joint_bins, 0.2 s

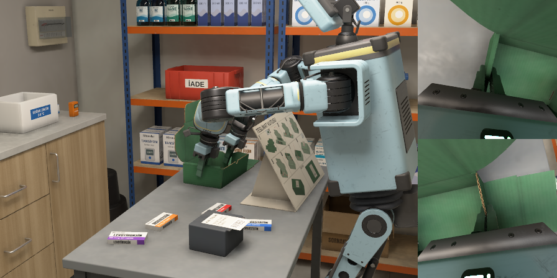R joints 103 27 -120 97 -119 56 -95, 527 -135 37, 38 0 -92, 0 -100 0, 2. L joints 98 22 -107 89 70 -65 73, 528 94 50, 26 -1 -97, -2 -100 0, 11. Torso joints 494. Base. Camera -324 1773 641, 43 -87 -24, -90 -44 -1

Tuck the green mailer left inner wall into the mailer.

128 128 128 128 128 128 128 0 128 128 128 129 128 128 128 12 128 128 128 128
